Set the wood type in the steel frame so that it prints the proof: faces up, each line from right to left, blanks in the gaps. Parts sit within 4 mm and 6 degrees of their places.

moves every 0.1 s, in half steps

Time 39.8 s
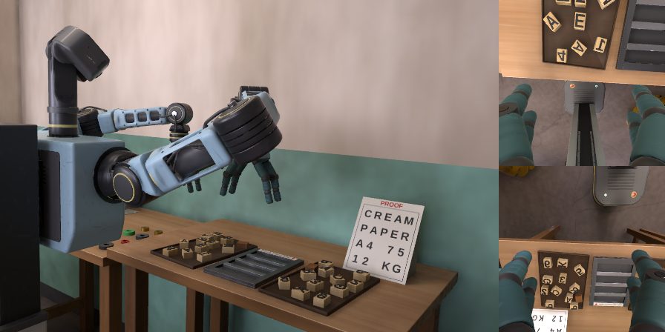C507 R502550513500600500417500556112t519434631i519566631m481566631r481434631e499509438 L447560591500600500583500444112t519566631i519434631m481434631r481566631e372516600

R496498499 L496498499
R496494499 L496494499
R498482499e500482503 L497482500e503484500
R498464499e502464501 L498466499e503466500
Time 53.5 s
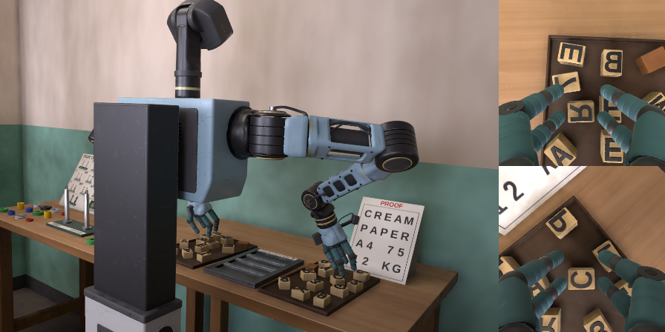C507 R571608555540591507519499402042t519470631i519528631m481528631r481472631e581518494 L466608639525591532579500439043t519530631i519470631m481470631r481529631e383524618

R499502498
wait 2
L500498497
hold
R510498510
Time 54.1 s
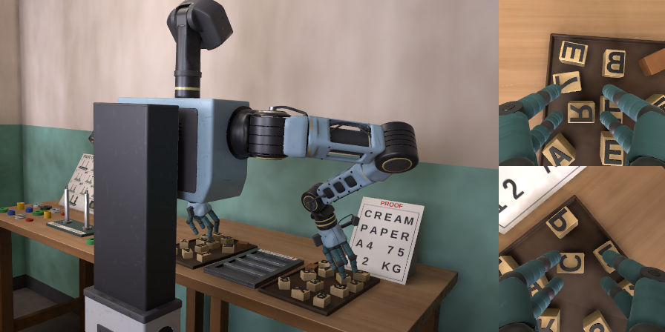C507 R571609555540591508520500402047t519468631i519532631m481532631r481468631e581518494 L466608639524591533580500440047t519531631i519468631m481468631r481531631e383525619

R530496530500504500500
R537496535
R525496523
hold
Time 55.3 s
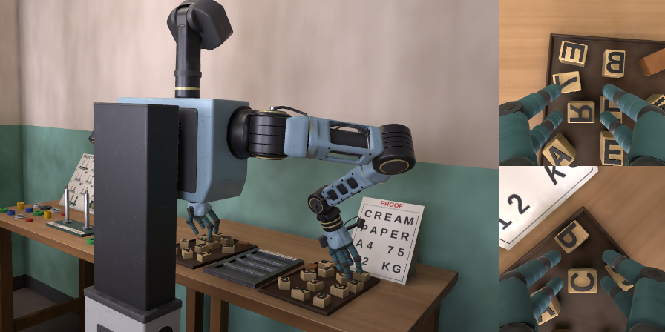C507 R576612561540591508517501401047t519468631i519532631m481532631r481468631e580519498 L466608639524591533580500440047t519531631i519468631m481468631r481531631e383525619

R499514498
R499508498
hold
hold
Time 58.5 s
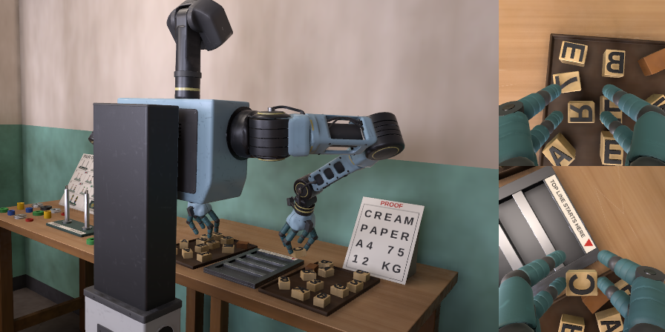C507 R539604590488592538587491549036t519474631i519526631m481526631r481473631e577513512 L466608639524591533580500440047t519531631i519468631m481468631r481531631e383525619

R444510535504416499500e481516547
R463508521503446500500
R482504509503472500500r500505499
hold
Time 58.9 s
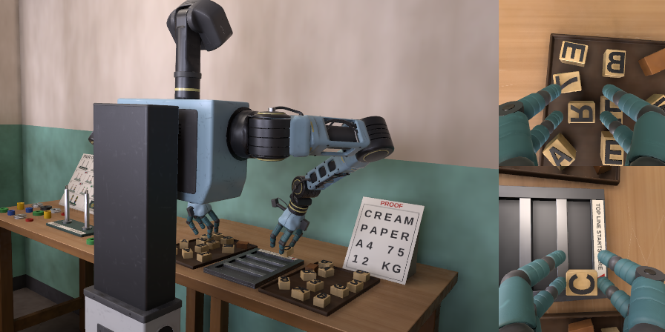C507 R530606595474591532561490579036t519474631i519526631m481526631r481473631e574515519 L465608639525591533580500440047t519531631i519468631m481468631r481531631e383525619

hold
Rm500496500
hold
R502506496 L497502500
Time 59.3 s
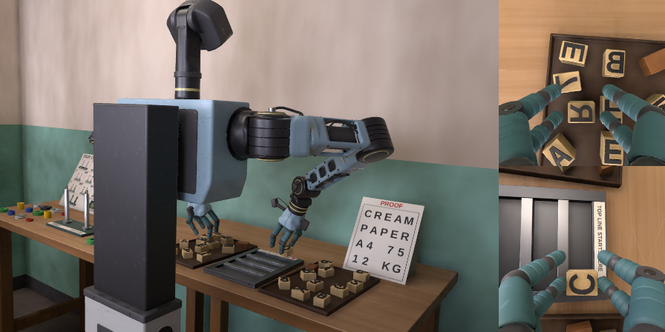C507 R530606595473591532560489580036t519474631i519526631m481527631r481474631e574516519 L465608639525591533580500440047t519531631i519468631m481468631r481531631e383525619

R504520495499500498500m500495499r500505499 L495506504
R506528495 L494512505
R505528496 L495516504498498501500
R504520495 L496518501
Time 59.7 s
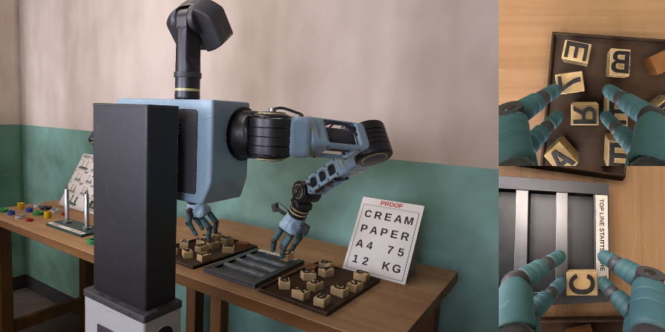C507 R531610595474591532559489580036t519474631i519526631m481526631r481474631e574518520 L465610640524591532580500440047t519531631i519468631m481468631r481531631e383526618

R498512491498500501500 L499518498
R498506491497500502500 L499514496
R499504496495500504500 L499510496
R502506499492500506500m500494498 L499506498
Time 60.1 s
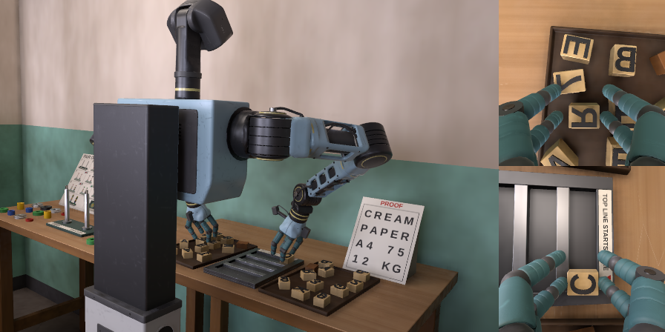C507 R531612594473591530559491580036t519474631i519526631m481527631r481475631e574519520 L464613640524592532580500440047t519531631i519468631m481468631r481531631e384527619

R504508502489500508500
R504508502489500508500
Rm500493499
R500500497
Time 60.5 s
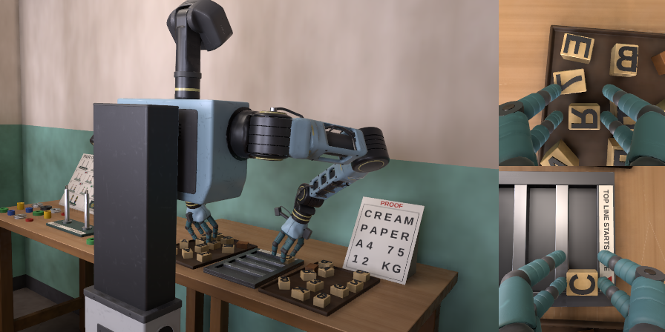C507 R532613595468592524560499580036t519474631i519526631m481527631r481474631e573522521 L464613640524592532580500440047t519531631i519468631m481468631r481531631e384527619

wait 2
Rr500504499
hold
L502496496
Rm500493498
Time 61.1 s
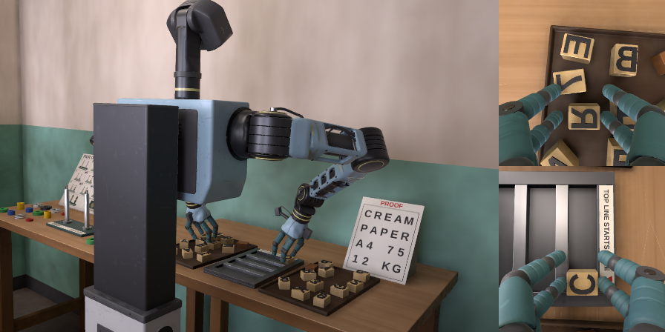C507 R532613595469592524560499580036t519474631i519526631m481527631r481474631e573522521 L465613640524592532580500440047t519531631i519468631m481468631r481531631e384527619

hold
hold
Rt500494500i500505500m500498499r500498500 L499500498t500495500i500505500m500505500r500495500
R499498496m500500499r500497499
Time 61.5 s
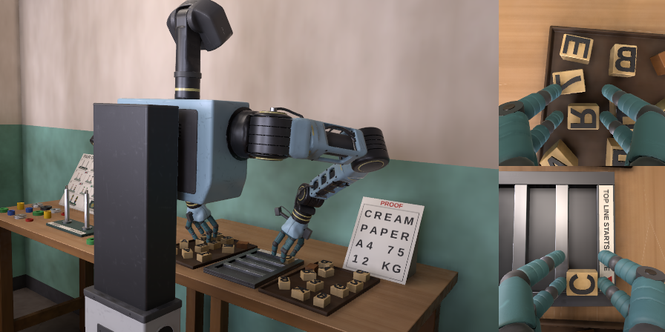C507 R532613595469592524560499580040t519472631i519528631m481527631r481473631e573522521 L465613640524592532580500440043t519529631i519470631m481470631r481530631e384527619

Ri500505500m500500499r500497499
R499496496m500501500r500497500 Lt500496499i500505499m500505499r500494499
R498494497m500501500r500497501 L500496497t500489497i500516496m500516496r500484496
R498490497m500502500 L500492497t500484495i500524492m500525492r500475492
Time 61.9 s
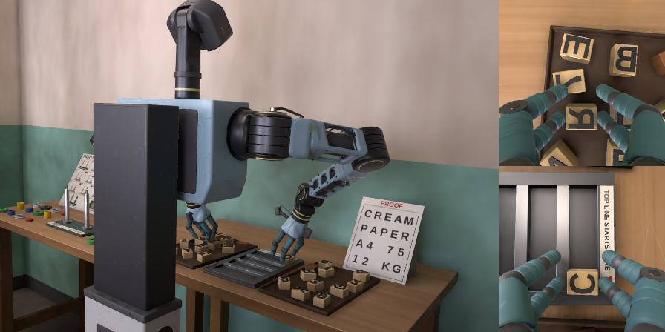C507 R532613595469592524560499580047t519468631i519531631m481528630r481470631e573521521 L465613640524592532580500440025t519521630i519480629m481474630r481525631e384527619

R499478498m500502500 L500478497t500502501i500498501m500501501r500500501
R502468496500502500500m500503501 L500466497
R514470492501512502500 L500456497m500500501
R531478484501526502500e513476475 L504456495500498500500
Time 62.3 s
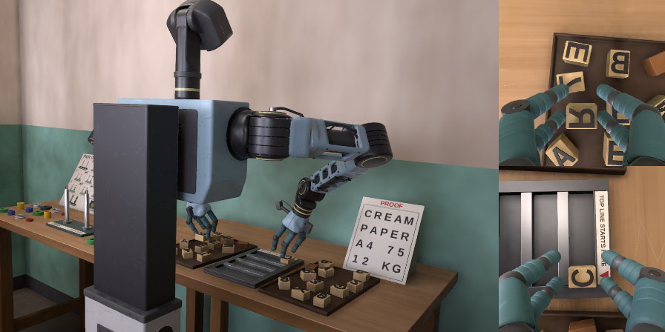C507 R533608594469592526563499578047t519468631i519531631m481531631r481469631e574519519 L465607640524592532580500440033t519525631i519476631m481473632r481527632e382525618

R555486473500546500500 L518464487502486499500
R576488468500562500500 L541476474500472497500r500499499
R588490461500572500500 L573486454499450496500m500502499r500498499
R591494458501574502500 L598488438498430497500
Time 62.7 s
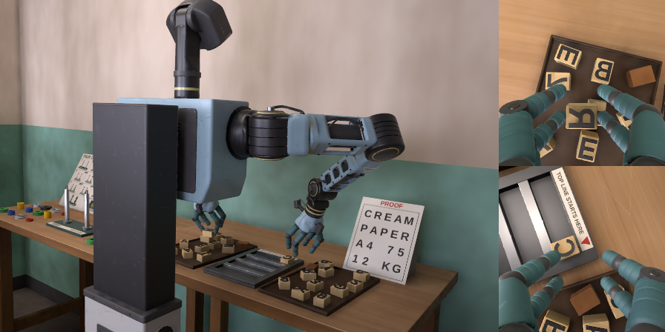C507 R547606589481592536588499548047t519468631i519531631m481532631r481469631e578514510 L473603635518592536591498459035t519526631i519474631m481473632r481527631e388527621

R593496457501574502500e517508427 L613492427499418496500e665554538
R593498457500576500500 L618494423501414494500m500502499
R593500457500576500500 L618496421502414493500m500503499r500498499
R592500456500576500500 L616498417501414494500
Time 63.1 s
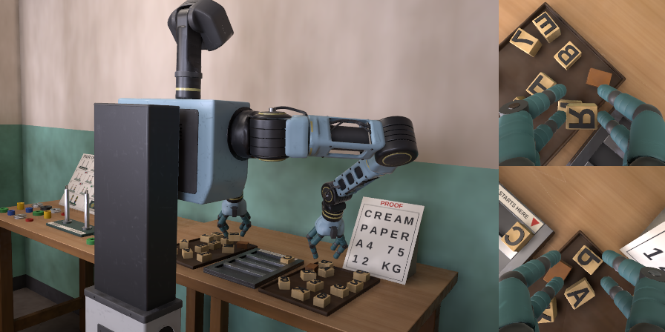C507 R564606581499591541600500503047t519468631i519531631m481532631r481469631e581515497 L494603622499591541599496511035t519526631i519474631m481473631r481527631e419537625

R591502454500576500500 L616500415502414493500r500497499e673542449
R591504454500576500500 L616504415502416493500e670522433
R589508455502574499500 L614508416502418493500e662504420
R583510457502570499500 L610510419504422495500m500503500e647494406
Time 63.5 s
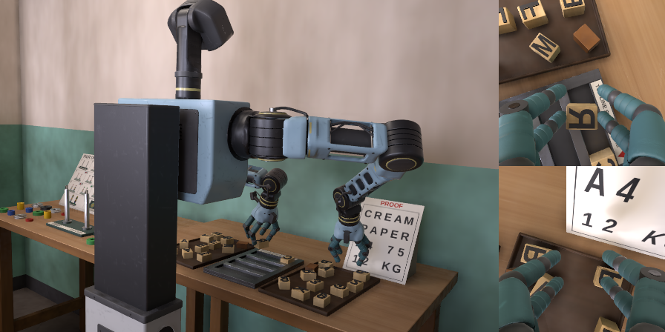C507 R582607573517591537591501458047t519468631i519531631m481532631r481469631e581516488 L514604607480591537580493560035t519526631i519474631m481473631r481527631e450542614

R566510465499558498500 L588510434504436495500
R546508475499542498500 L562508453504454495500r500496500
R523504487499524498500 L532504476502474496500
R506500495 L510502490
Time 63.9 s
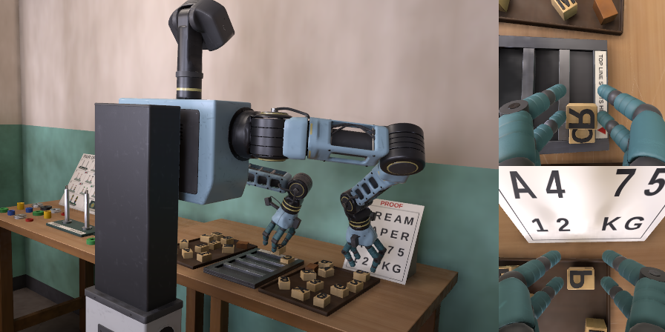C507 R590609569525591532578500437047t519468631i519531631m481532631r481469631e581518486 L525605599472590532560490579035t519526631i519474631m481473631r481527631e467542601

hold
L497500500500502497500
hold
hold
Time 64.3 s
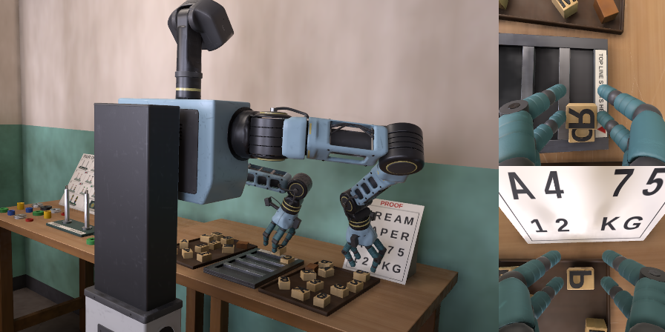C507 R590609569526591531577500437047t519468631i519531631m481532631r481469631e581518486 L525605599473591532560490579035t519526631i519474631m481473631r481526631e467542600

Lm500504499r500496499
hold
R496496501 L494500502
R494496502
L494500502m500505499
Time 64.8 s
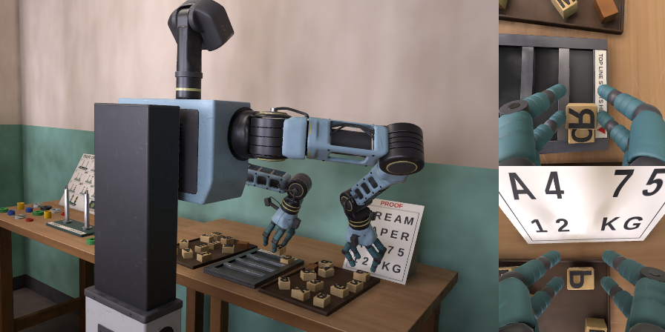C507 R590608569526591531577500437047t519468631i519531631m481532631r481469631e581518486 L525605599473591533561490579035t519526631i519474631m481473631r481526631e467542601

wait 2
L497498500
Lr500495499
R497502500 L497504500
R498510501500498500500 L500518503499498498500
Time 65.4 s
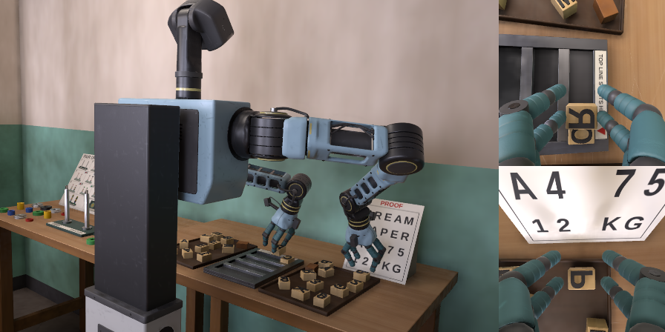C507 R590609569526591531577500437047t519468631i519531631m481532631r481469631e581518487 L525606600473591532560490579035t519526631i519474631m481473631r481526631e467542601

R498516501 L500528503
R498520501 L500528503
R496518501 L499520498
R496514501 L496510495500500500500
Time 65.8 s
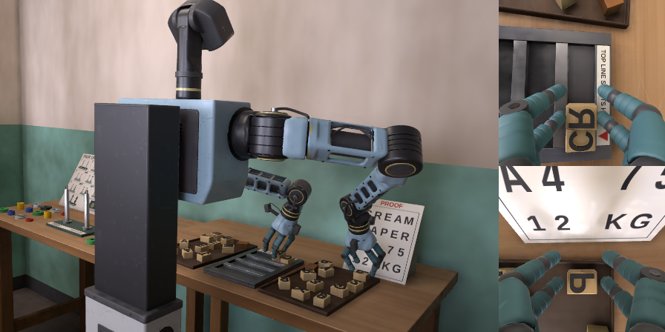C507 R590612569525591532578500437047t519468631i519531631m481532631r481469631e581519488 L526611600473591532560490580035t519526631i519474631m481473631r481526631e467544599

R497508500 L495506494498500501500m500506499
L496504495495500504500
L500506500492500506500
L502508503489500508500
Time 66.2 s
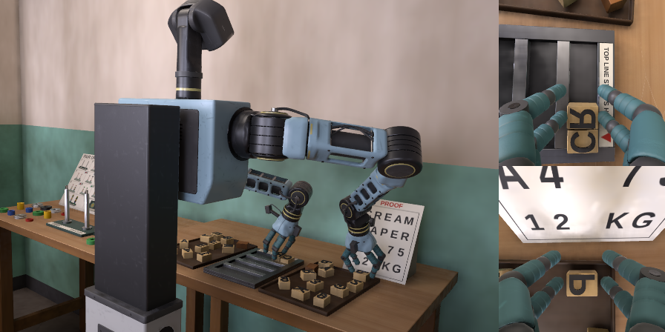C507 R590613569525591532578500437047t519468631i519531631m481532631r481469631e581520489 L526612600470591529560494580035t519526631i519474631m481475631r481527631e468544597

L502506503488500507500m500504499r500493499
hold
hold
L497500500500500500500
Lr500493499
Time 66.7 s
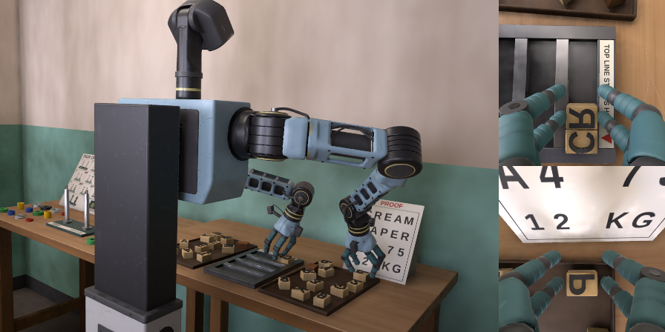C507 R590613569525591532578500437047t519468631i519531631m481532631r481469631e581520489 L526613600468592524560499580035t519526631i519474631m481474631r481526631e470543595

hold
hold
R497500500t500505500i500495500m500495500r500505500 L496500498t500506500i500494500m500498500r500499499
L496498498m500497500r500501499
R497500500t500505500m500495500 Lm500496500
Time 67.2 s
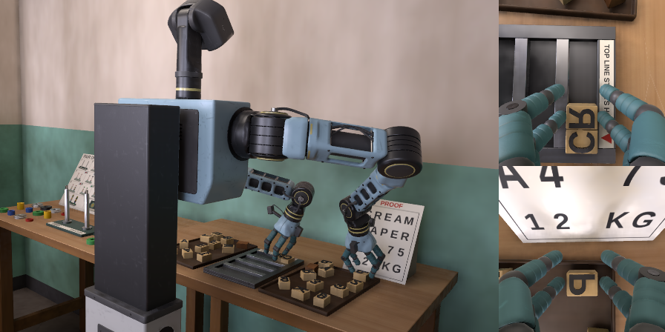C507 R590614569525591532578500437041t519471631i519529631m481529631r481471631e581520489 L526613600468592525560499580042t519530631i519471631m481473631r481527631e470543595

Rt500508498i500488498m500487497r500513497 L493496498r500502500
R496496498t500501500i500499500m500498500r500502500 L494494499m500497500r500502500
R496490498 L496488498r500502500
R497478500i500504501 L497478500r500502500
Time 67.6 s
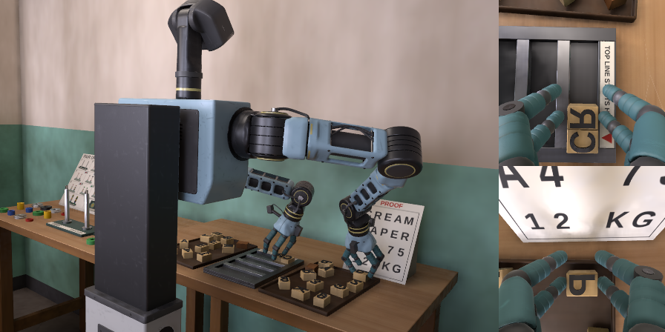C507 R590613569525591532578500437033t519475631i519524631m481527631r481473631e581520488 L526612600468591525560499580046t519531631i519469631m481470631r481529631e469543596

R497466500t500499500 L494468499500498500500r500502500
R497456500m500498499r500501499 L474470502500492500500m500499500
R493454500500502500500r500502499e501480492 L448476504500482500500
R477464503500516500500e501484504 L409484506500468500500e438498570
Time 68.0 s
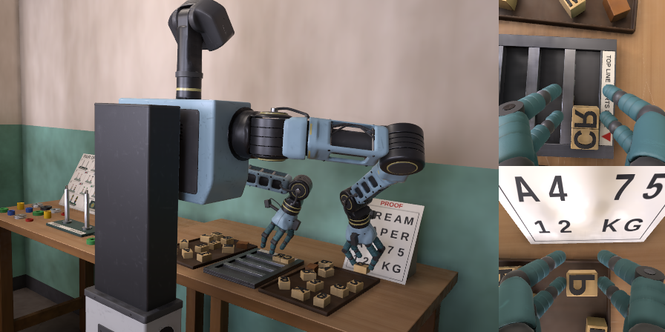C507 R590606569525591532578500437036t519474631i519526631m481527631r481473631e581517486 L523607600467592523556499583047t519531631i519469631m481469631r481531631e466543601

R452476509501534502500m500498499 L378486507500456500500e418478590
R413484518504560502500 L357490510498450501500e407458596
R381488522505584504500m500497500 L349494509498448504500e397464583
R363490524507598502500m500497500 L348498508498446504500
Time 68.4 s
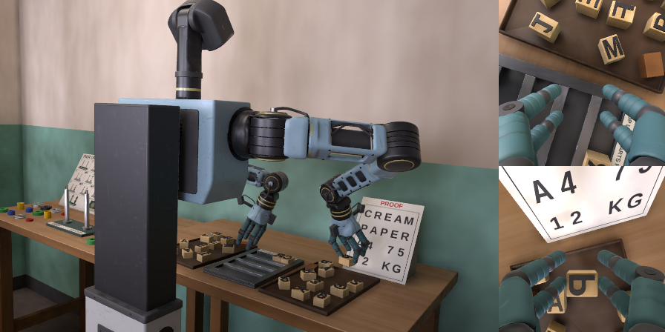C507 R577603572533591524554502416036t519474631i519526631m481527631r481473631e581518494 L499605601463592514531498595047t519531631i519469631m481469631r481531631e449538617

R357494523507602502500r500503500 L349500506498446504500
R354498523508602501500 L351502505497446502500
R351502522507602500500e437550638 L354504506497446502500
R351508522507602500500e422554629 L356508506500446503500
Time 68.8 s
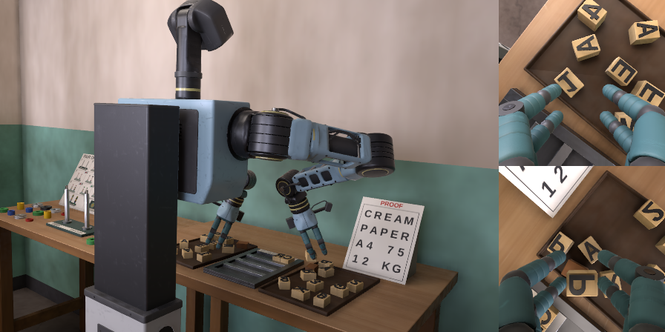C507 R552603576541591503493507401036t519474631i519526631m481527631r481473631e574525518 L473606602460592500498500600047t519531631i519469631m481469631r481531631e424537625

R359510522506596498500r500503499 L364510506500448503500
R385512517504578499500m500497499 L387510503500458503500
R416510511504556499500m500496499r500504499 L420510500500470503500
R455508504503532500500 L456506498500484503500
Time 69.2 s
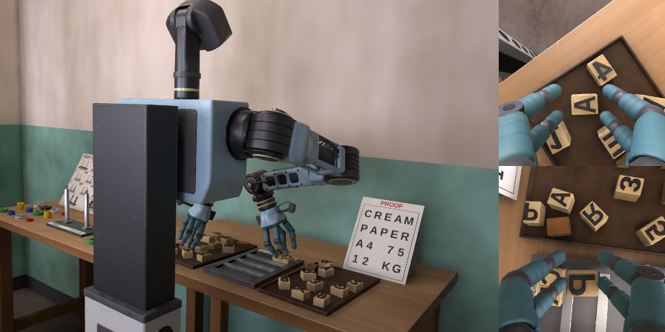C507 R529605579540591485445510417036t519474631i519526631m481527631r481473631e560534535 L452608603462592489472500596047t519531631i519469631m481469631r481531631e402534624

hold
hold
hold
hold
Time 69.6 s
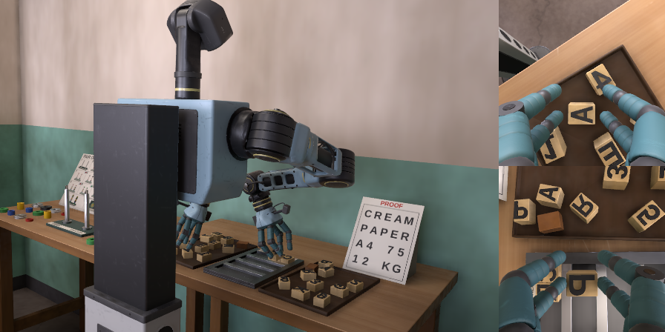C507 R527605579538591483440510421036t519474631i519526631m481527631r481473631e558535536 L450608603461591488469500595047t519532631i519469631m481469631r481531631e400534624

R499498498
hold
Rr500504499 L502500496
R505500496m500496500 L504500495
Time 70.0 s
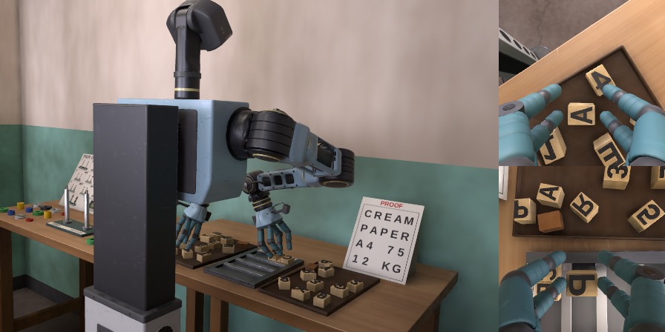C507 R527605579538591483440510421036t519474631i519526631m481527631r481473631e558535536 L450608603461591488469500595047t519532631i519469631m481469631r481531631e400534624

hold
hold
Rm500495499r500504499
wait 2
R502514496503498500500r500505500 L500506500
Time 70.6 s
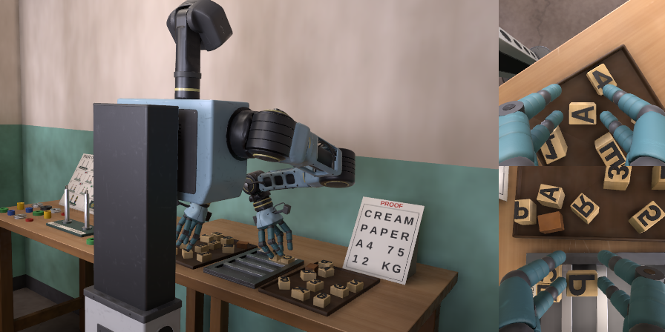C507 R528605579538591483440510421036t519474631i519526631m481526631r481473631e558535536 L450608602461591488469500595047t519532631i519469631m481469631r481531631e400534624

R505530494 L501514502499500498500
R506534491 L500520500
R504528492m500495499r500505499 L502522499
R500516493 L500518497
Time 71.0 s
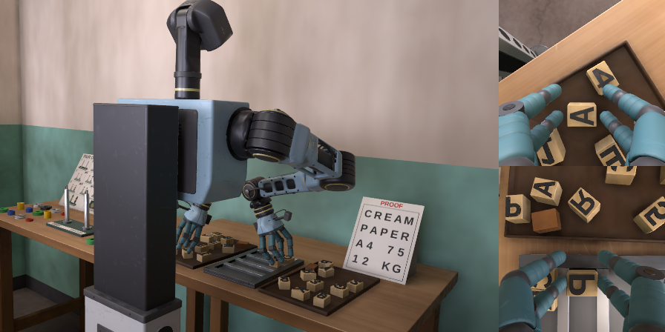C507 R529611578538591484441511420036t519474631i519526631m481526631r481474632e558537535 L450611603462591487469500595047t519532631i519469631m481469631r481531631e401535624

R498508494500500503500 L500514497
R498504494498500504500
R500506497494500505500
R503506498492500506500m500496499
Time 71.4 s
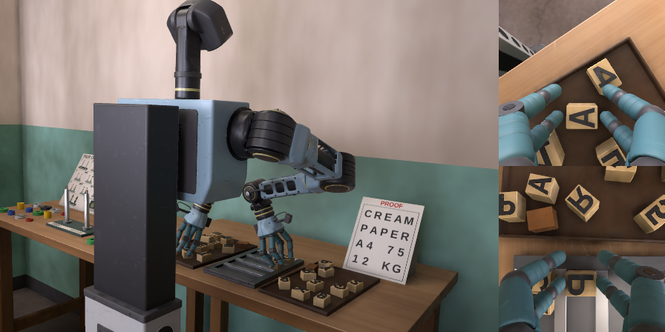C507 R528612578537591483441509420036t519474631i519526631m481525631r481472632e558538534 L450613603462591487469500595047t519532631i519469631m481469631r481531631e401536623

R504506499490500507500r500507498
R504504499492500506500
R502502499m500497499r500508498
hold
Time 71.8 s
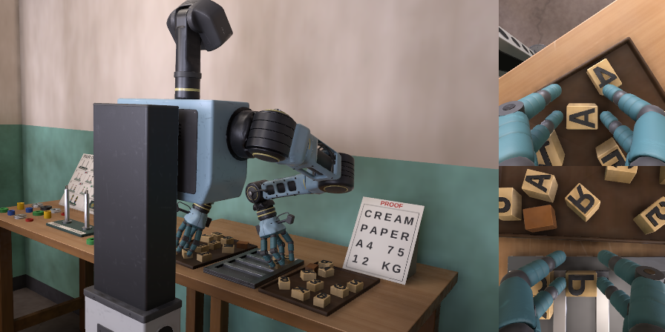C507 R529613578533592478440503420036t519474631i519526631m481525631r481473631e558539535 L450613603462591487469500595047t519532631i519469631m481469631r481531631e401536623

hold
Rt500494500i500506500m500503499r500502499 Lt500495500i500505500m500505500r500496500
R499498496m500504499r500501499 L499500498
Rt500495500i500505500m500505500r500500499 Lt500495500m500505500r500495500
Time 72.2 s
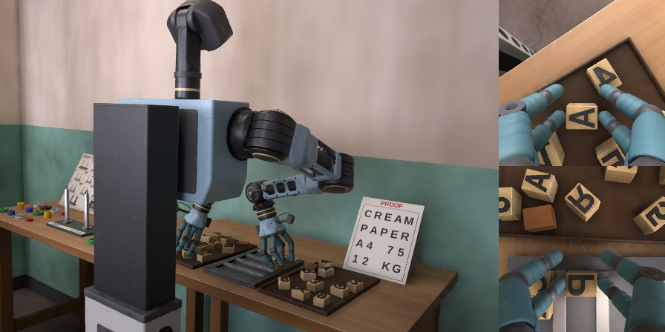C507 R529613578533592478440502420045t519469631i519530631m481528630r481472631e558539535 L450613603462591487469500595039t519528631i519472631m481472631r481528631e401536623

R498496494 Lt500496499i500506499m500506499r500494499
R499494496m500503501r500500499 L500496497t500489497i500516496m500516496r500484496
R499490496 L500492497t500499500i500501500m500501500r500499500
R500478497r500499500 L500478497t500502501i500497501
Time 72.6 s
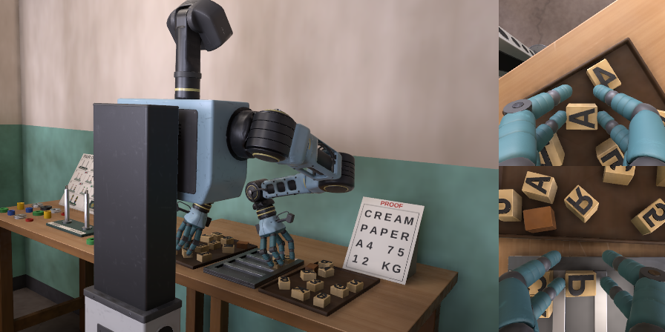C507 R529612578533592478440502420046t519468631i519531631m481531631r481471630e558538534 L450613603462591487469500595025t519522630i519480630m481474631r481527631e401536623

R502468499500498500500 L500466497r500500501
R507472500500488500500r500498501 L500456497
R513482498500474500500r500498501 L503456498500504500500r500498500
R523490497500454500500 L510468497500520500500
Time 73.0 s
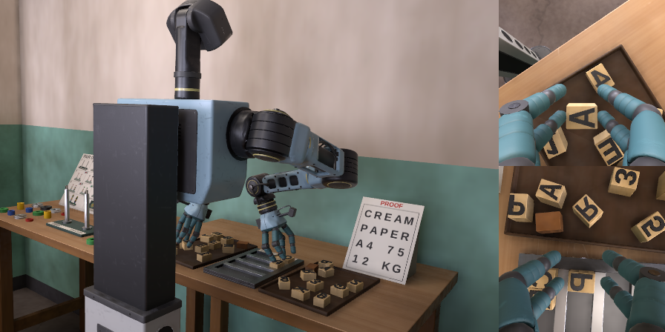C507 R530607578535592482449502414047t519468631i519531631m481531631r481469631e560536534 L450605603462592488471501596035t519526631i519474631m481473631r481527631e400534624

R530490497500436500500 L522480496498540501500m500502500
R536492498500426500500 L541488494498572501500r500497500e565502513
R536492495499424498500 L557490492498598501500e585502513
R536494495499424498500 L568492491498614501500e594498511
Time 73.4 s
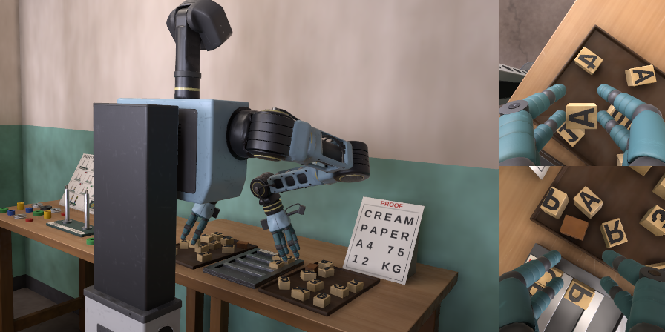C507 R537606578540592499492502400047t519468631i519531631m481531631r481469631e565530530 L458603603460591506518502598035t519526631i519474631m481473631r481527632e409534626

R535494496499424498500 L572492488498620501500
R533496497500424500500 L573494487498620501500m500503499r500497499
R530498497500424500500 L573494487498620501500
R530498497500422500500 L575496486497620502500
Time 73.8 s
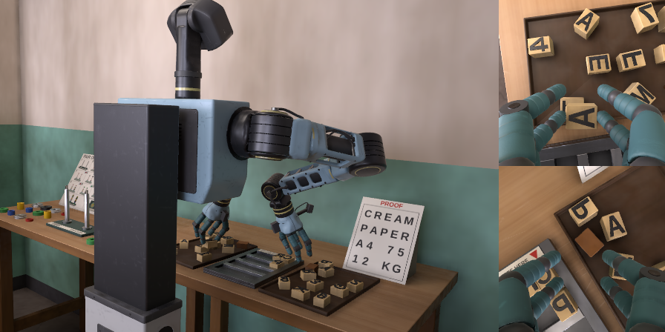C507 R543606579536592517539502408047t519468631i519531631m481531631r481469631e572525522 L472602602473591531580504560035t519526631i519474631m481473631r481526631e425533626

R530498497499422498500 L576498485497622502500
R529498495499422498500 L577498482498622501500m500504500
R528500497499424498500e525468443 L578498481500622500500r500497499e540462500
R526500495500424500500e521468444 L577498479501620502500e531462501
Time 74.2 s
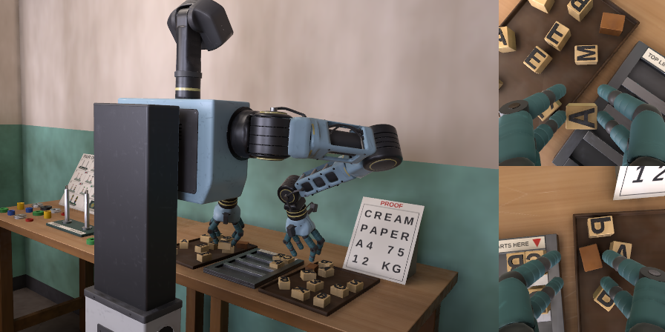C507 R548606579525591532578501437047t519468631i519531631m481531631r481469631e577519511 L487602599500591541599506487035t519526631i519474631m481473631r481527631e434528626

R526500495500424500500e516468445 L575500476501620502500m500504499e520464503
R526498495500422500500e515480441 L573500474501622502500e514460502
R525498493500422500500e512498436 L574500472500622500500r500496499
R525500493502424499500e508508441 L571500471500622500500
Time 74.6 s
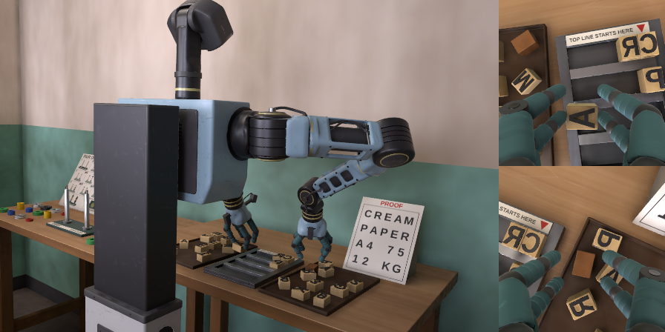C507 R552606578507592539598501481047t519468631i519531631m481531631r481469631e580516500 L501603594527591531563508423035t519526631i519474631m481474631r481527631e438521626

R527502492502424499500e506508448 L570502470500622500500
R526506491500422497500e504502462 L567504469502622499500
R526506491500422497500e502504473 L564504472502620499500
R523506490502422499500e501506484 L558506471502618499500m500504499
